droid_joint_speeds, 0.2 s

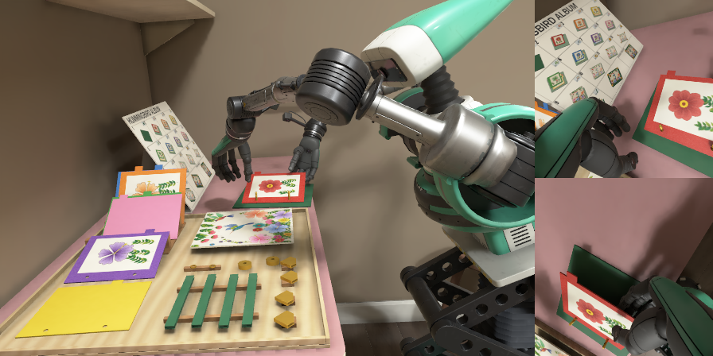R joints 68 124 -63 119 145 -53 86, 432 -388 53, 40 87 -27, 10 -34 -94, 18, tips 15 30 124, 21 63 125, 4 63 125, -12 63 122, -28 65 109. L joints 142 -2 -114 73 126 -39 22, 562 -215 98, -15 -15 -98, -68 73 -1, 31, tips 15 -24 124, 21 -70 126, 4 -70 125, -12 -70 121, -28 -72 109. Torso joints 85. Base. Camera 451 898 385, 4 -97 -26, -100 -2 -7

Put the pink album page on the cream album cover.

[0.14, 0.14, -0.24, -0.13, 0.11, -0.17, -0.31, 0.82, 0.000, 0.000, 0.000, 0.000, 0.000, 0.000, 0.000, 0.000, 0.000, 0.000, 0.000, 0.000, 0.000, 0.000, 0.000, 0.00, 0.00, 0.00, 0.00, 0.00, 0.00, 0.00, 0.68, 0.000, 0.000, 0.000, 0.000, 0.000, 0.000, 0.000, 0.000, 0.000, 0.000, 0.000, 0.000, 0.000, 0.000, 0.000, 0.000, 0.000, 0.000, 0.00]
